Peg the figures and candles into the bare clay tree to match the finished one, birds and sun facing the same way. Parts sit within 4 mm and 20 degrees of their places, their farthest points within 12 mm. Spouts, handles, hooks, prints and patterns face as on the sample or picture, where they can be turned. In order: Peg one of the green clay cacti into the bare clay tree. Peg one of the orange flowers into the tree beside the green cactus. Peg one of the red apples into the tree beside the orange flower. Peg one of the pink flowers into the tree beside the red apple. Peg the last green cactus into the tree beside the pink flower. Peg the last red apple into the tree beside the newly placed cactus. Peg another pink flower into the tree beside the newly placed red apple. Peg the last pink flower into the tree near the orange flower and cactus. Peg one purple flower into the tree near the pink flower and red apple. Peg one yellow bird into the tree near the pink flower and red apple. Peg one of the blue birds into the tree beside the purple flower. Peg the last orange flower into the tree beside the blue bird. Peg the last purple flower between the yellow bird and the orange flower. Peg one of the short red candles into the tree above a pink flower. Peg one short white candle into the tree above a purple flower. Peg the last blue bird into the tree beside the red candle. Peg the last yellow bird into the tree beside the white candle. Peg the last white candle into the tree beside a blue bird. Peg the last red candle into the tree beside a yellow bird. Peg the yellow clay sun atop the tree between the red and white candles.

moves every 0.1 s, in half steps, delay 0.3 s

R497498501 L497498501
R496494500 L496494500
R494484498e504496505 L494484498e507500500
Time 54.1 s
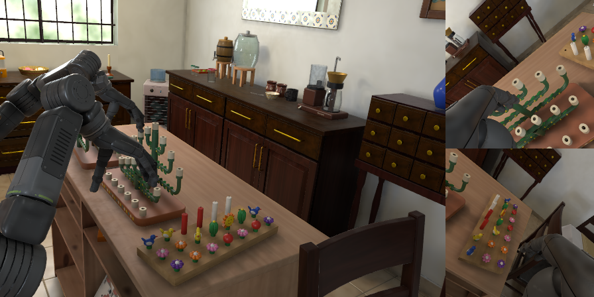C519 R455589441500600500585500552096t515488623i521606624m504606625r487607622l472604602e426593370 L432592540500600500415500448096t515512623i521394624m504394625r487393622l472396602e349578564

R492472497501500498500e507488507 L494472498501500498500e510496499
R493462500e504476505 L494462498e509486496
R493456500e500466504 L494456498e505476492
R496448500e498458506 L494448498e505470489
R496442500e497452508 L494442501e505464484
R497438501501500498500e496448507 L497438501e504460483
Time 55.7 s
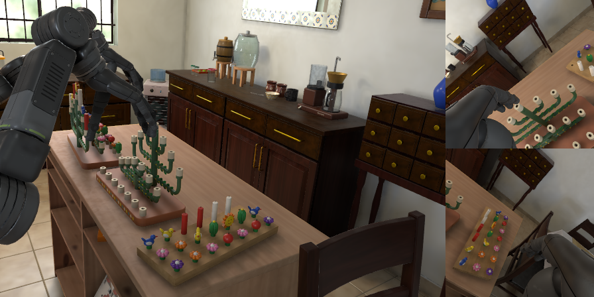C519 R454560440501600501585499552096t515488623i521606624m504606625r487607622l472604602e424567372 L431562539501600501415501448096t515512623i521394624m504394625r487393622l472396602e350557556

R497456501e494458501 L497456501e501462487
R497460501e496460502 L497460501499500502500e502466489
R499456502499500502500e498458503 L497456501e502462489
R499452502e496454502 L499454502e502460489
R499448502e495450504 L499450502e502458489
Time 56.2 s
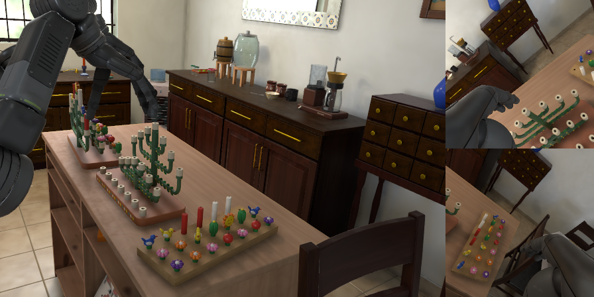C519 R454549440501600501585499552096t515488623i521606624m504606625r487607622l472604602e423556373 L432552540501600501415501448096t515512623i521394624m504394625r487393622l472396602e350548553

R496450502e496454502 L498452503e502460489
R496454502e498458503 L496456502e503462492
R497454501e500458504 L497456501e504464490
R499458502e501460503 L497458501e505466492
R499456502e501460503 L499456502e505466492
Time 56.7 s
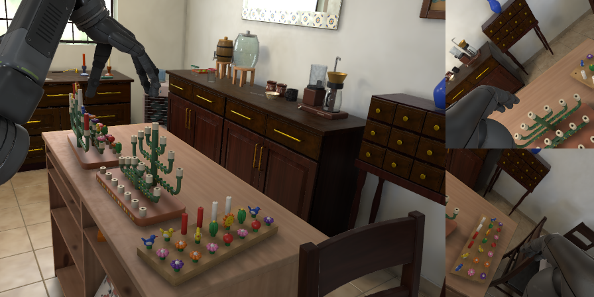C519 R454538440500600501585500552096t515488623i521606624m504606625r487607622l472604602e422545374 L432541540500600500415500448096t515512623i521394624m504394625r487393622l472396602e351538550

R499458502e501462503 L498460503e506468494
R496460502e501464503 L497462501e508472495
R496470502e503470499 L496470502e508480498
R496480502e503482502 L497480501e511490498
Le509500496
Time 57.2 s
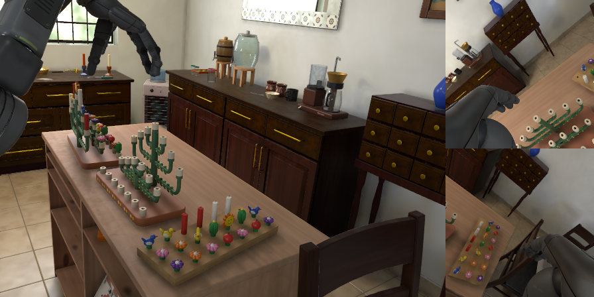C519 R455528441500600501585500552096t515488623i521606624m504606625r487607622l472604602e422535375 L432531540500600500415500448096t515512623i521394624m504394625r487393622l472396602e352530549

hold
hold
hold
hold
hold
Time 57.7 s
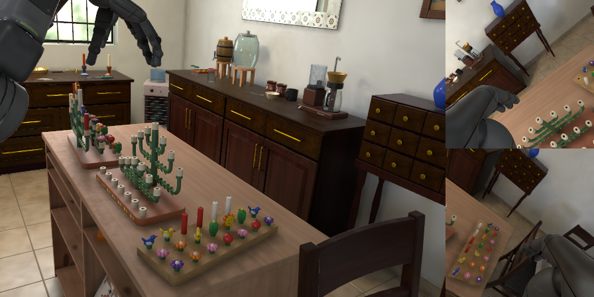C519 R455524441500600500585500552096t515488623i521606624m504606625r487607622l472604602e422532374 L432527540500600500415500448096t515512623i521394624m504394625r487393622l472396602e353528549

E503509
E511532
E521560
E528581
E528580
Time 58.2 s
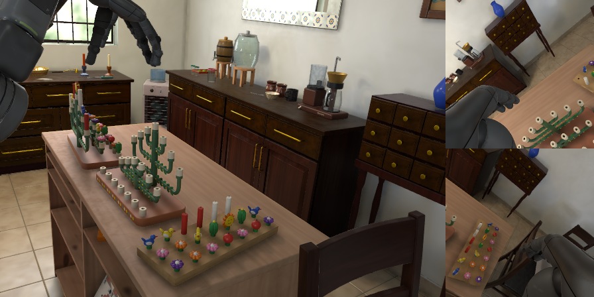C519 R455524441500600501585500552096t515488623i521606624m504606625r487607622l472604602e422531375 L432527540500600500415500448096t515512623i521394624m504394625r487393622l472396602e353528548

E520558
hold
hold
hold
hold
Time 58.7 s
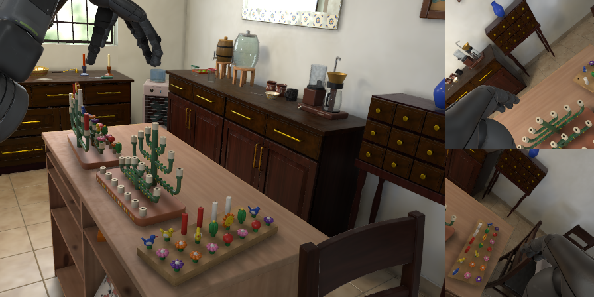C519 R455524441500600501585500552096t515488623i521606624m504606625r487607622l472604602e422531375 L432527540500600500415500448096t515512623i521394624m504394625r487393622l472396602e353528548

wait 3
Li499500500m500505500r500501500
Li497500500m500529496r500518501l500505503
Li496500500m501554477r500547490l503533506
Li495500500m502553460r502563461l507560489
Lm502532455r503545449l507558460
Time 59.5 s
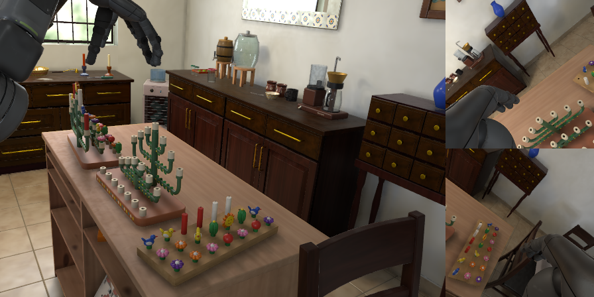C519 R455524441500600501585500552096t515488623i521606624m504606625r487607622l472604602e422531375 L432527540500600500415500448096t515512623i521394624m504395625r487393622l472396602e353528548

Lr502520460l502531454
Lm500501489r501503483l501506469
Lm500501496l500498490
Lr500499495l501499496
hold
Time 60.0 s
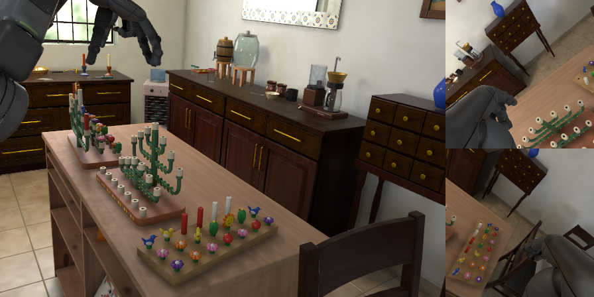C519 R455524441500600501585500552096t515488623i521606624m504606625r487607622l472604602e422531375 L432527540500600500415500448072t515512623i515395624m506456578r490460574l478463572e353528548

hold
L486500514t500497501i500502501e488498514
L474504528498500499500i500508502e473500532
L459508549496500499500t500493501i500514501
L448510561494502498500t500488501i500514501
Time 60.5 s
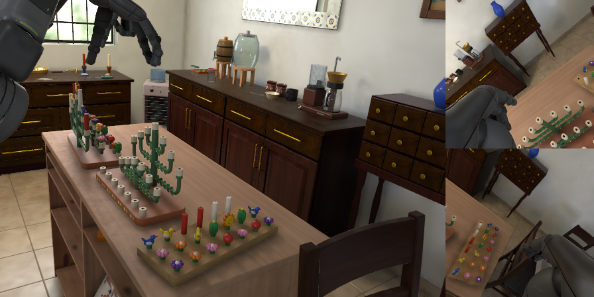C519 R455524441500600501585500552096t515488623i521606624m504606625r487607622l472604602e422531375 L432527540500600500415500448072t515512623i515395624m506457574r490460567l479461560e353528548

L434514575493504496500t500487500i500511499
L423514582491506495500t500489500i500511500
L416514586490508494500t500489500i500512500
L412514585485508493500t500488500i500511500e419542565
L408512584485508493500t500489500i500505500e414540558
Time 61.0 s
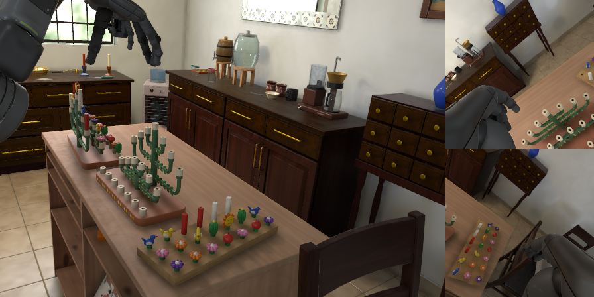C519 R455524441500600501585500552096t515488623i521606624m504606625r487607622l472604602e422531375 L423529551502600497414500449051t515500625i515411625m506457574r490460567l479461560e344532560

L407512582487508494500t500496500i500501500e415538548
L406510577490506494500t500495499i501509499m500500499r500500499l500500499e413532541
L405512575491504495500t500501500i500502500m500499500l500501500
L402506572t500497500
L402508572499500502500t500489499i500508499m500500499r500500499l500500499
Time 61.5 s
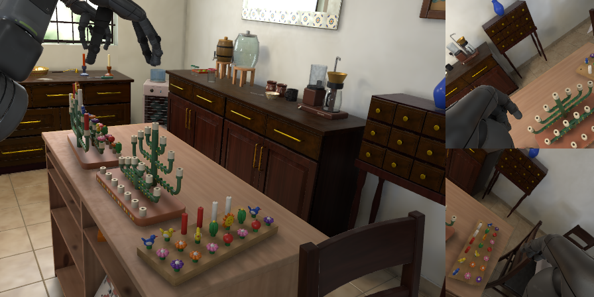C519 R455524441500600501585500552096t515488623i521606624m504606625r487607622l472604602e422531375 L402533572507599486411500455030t515485625i515424625m506457574r490460567l479461560e324542576

L402506569503496503500t500498500i500499500m500500501r500500501l501500500
L402506566506492505500t499500500
L402506564510490506500m500500501r500500501l500500501
L403504562514490509500t500502500
L402504564514490509500
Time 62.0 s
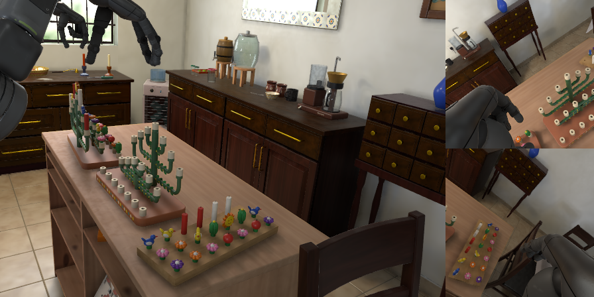C519 R455524441500600501585500552096t515488623i521606624m504606625r487607622l472604602e422531374 L379536590509598483410500455018t515477624i516431625m506456573r490460566l479461559e303548582

L401500561514488509500
L401500561512490508500
L407498555512492508500
L417496548
L431496538505496504500
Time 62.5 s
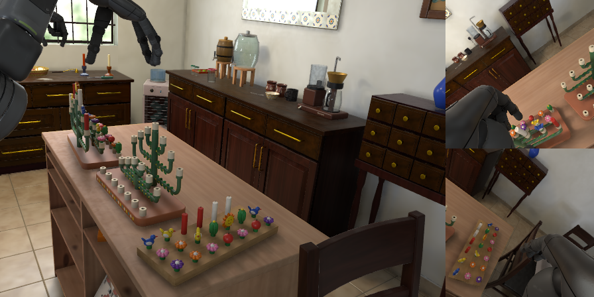C519 R455524441500600501585500552096t515488623i521606624m504606625r487607622l472604602e422531375 L355538607504600493415500448025t515481624i516426625m506456574r490460566l478461560e287550583

L450496528
L466496518
L482496509
hold
L500498497
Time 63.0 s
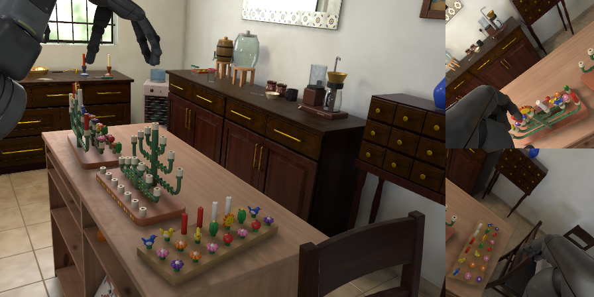C519 R454524441500600501585500552096t515488623i521606624m504606625r487607622l472604602e422531375 L336538618500600499417500444025t515481624i516426625m506456574r490460566l478461560e276550581

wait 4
L501496496
hold
hold
L500496497
hold
hold
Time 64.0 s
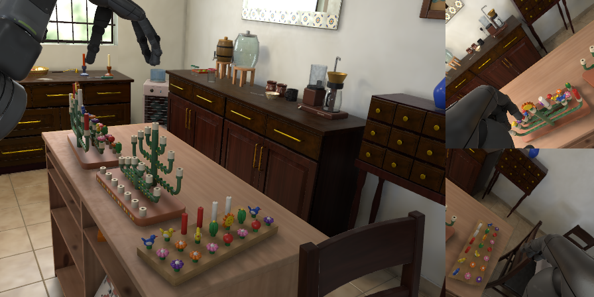C519 R454524441500600500585500552096t515488623i521606624m504606625r487607622l472604602e422531375 L334537619500600499417499444025t515481624i516426625m506456574r490460566l478461560e275550581

B501498498
B506491493
B513482485
R509502492499500502500 L509496492502500501500 B519471476
R518506491 B524462469
B529454463
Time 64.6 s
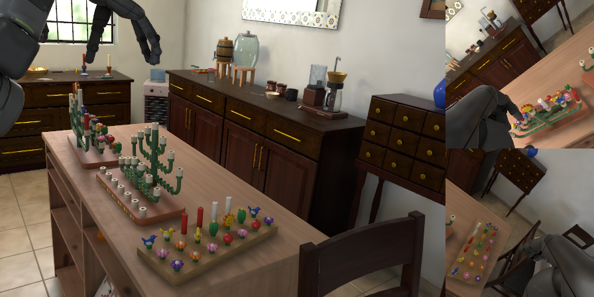C519 R455523439501600500586499551096t515488623i521606624m504606625r487607622l472604602e423531373 L336537619501600499417500445025t515481624i516426625m506456574r490460566l478461560e278550581

B533449458
B536444454
B536442452
B537440451
B536441452
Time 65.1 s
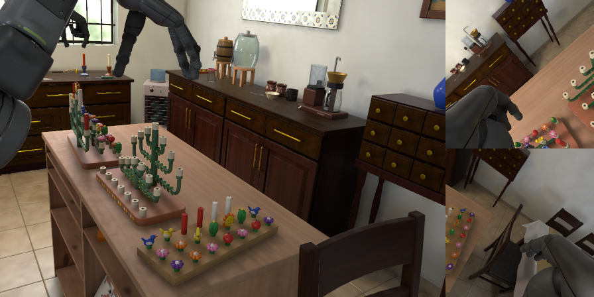C519 R477524409500600500592500540096t515488623i521606624m504606625r487607622l472604602e434532351 L382537602500600500410500456025t515481624i516426625m506456574r490460566l478461560e314550574

B535445455
B532450459
B527458465
B522465472
B516475479
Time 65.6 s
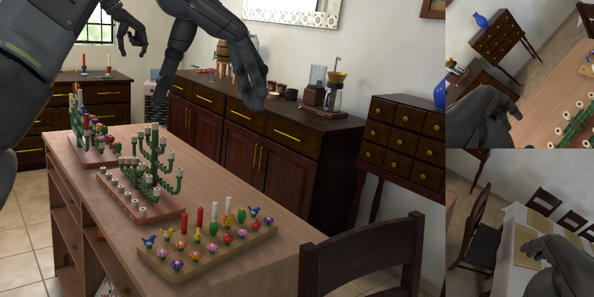C519 R499524366499600500597501524096t515488623i521606624m504606625r487607622l472604602e446531316 L437537572499600500404499471025t515481624i516426625m506456574r490460566l478461560e365550556

L491500507 B510485487
hold
hold
hold
hold
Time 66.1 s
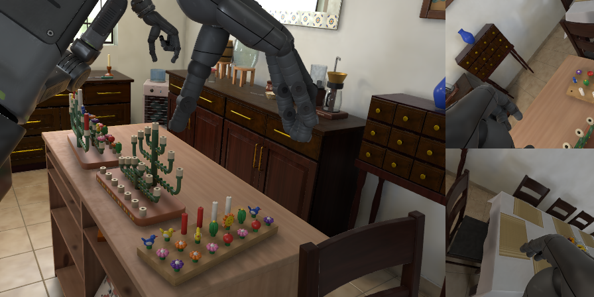C519 R506524344499600500599500516096t515488623i521606624m504606625r487607622l472604602e450531296 L461537555499600500402499479025t515481624i516426625m506456574r490460566l478461560e391550543

hold
hold
hold
hold
hold
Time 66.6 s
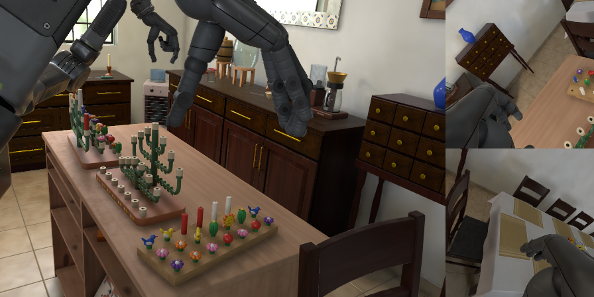C519 R505524346500600500599500516096t515488623i521606624m504606625r487607622l472604602e450531296 L460537556500600499402500479025t515481624i516426625m506456574r490460566l478461560e392550543

hold
E511499
E537499
E571498
E603497
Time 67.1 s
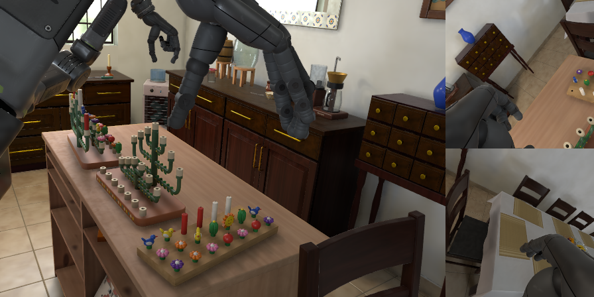C519 R505524345500600500599500516096t515488623i521606624m504606625r487607622l472604602e450531296 L460537556500600499402500479025t515481624i516426625m506456574r490460566l478461560e392550542

E626496
E632496
E623496
E598497
E561498
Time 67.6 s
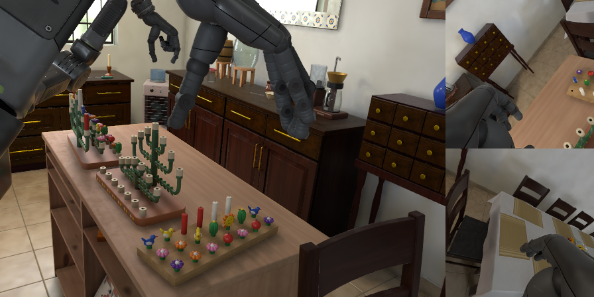C519 R505524345500600500599500516096t515488623i521606624m504606625r487607622l472604602e450531296 L460537556500600499402500479025t515481624i516426625m506456574r490460566l478461560e392550542

hold
hold
hold
hold
hold
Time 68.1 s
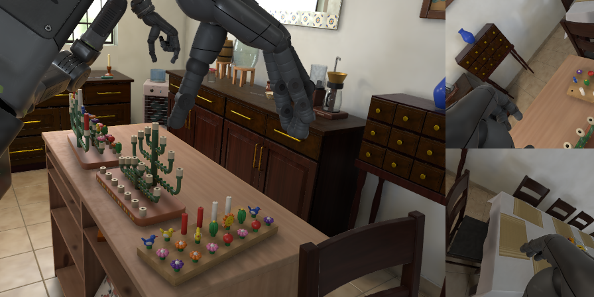C519 R505524345500600500599500516096t515488623i521606624m504606625r487607622l472604602e450531296 L460537556500600499402500479025t515481624i516426625m506456574r490460566l478461560e392550542

hold
L509508490
L519520483t500497500i499502500
L533536475t500495500i500503500r500500499
L542546471t501485498i501513498m500500498r500500497l501500498
L555562461t500498500i500502500m500499500r500500499l501500500
L562570456500502500500t500502500m500500501r500500501
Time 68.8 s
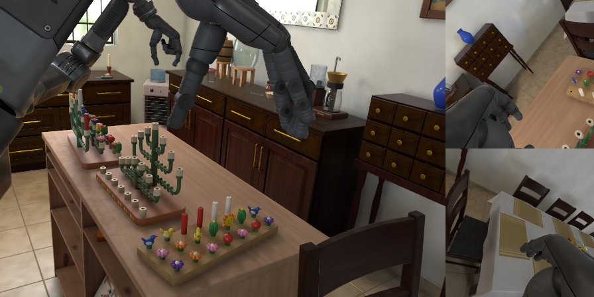C519 R505524345500600500599500516096t515488623i521606624m504606625r487607622l472604602e450531296 L463540554500600500402500479024t515480624i515427625m506457574r490460566l478461560e392551543

L566576452500504500500m500500501l500500501
L568578451
L570580450499504498500i500499500
L569578453499504498500
L569580453500504500500
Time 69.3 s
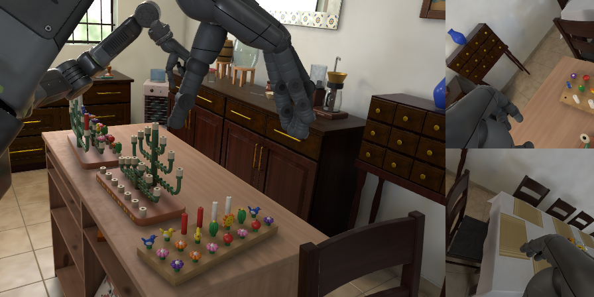C519 R505524345500600500599500516096t515488623i521606624m504606625r487607622l472604602e450531296 L477556545499600500402499480019t515477624i515430625m506456574r490460566l479461560e393556542

L568578455502504499500
L570580455502504499500e539526485
L568580455499504498500
L566578456499504498500
L565582454499504498500
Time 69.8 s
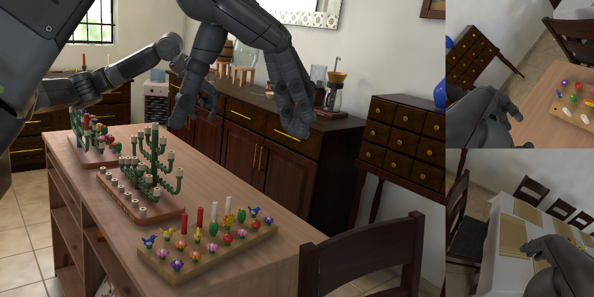C519 R505524345500600500599500516096t515488623i521606624m504606625r487607622l472604602e450531296 L495576533499600500401499484020t515477624i515429625m506456574r490460566l479461560e402564540

L564582457502504499500
L564584457500504500500
L562584458500504500500
L561586459
L554586464501502497500
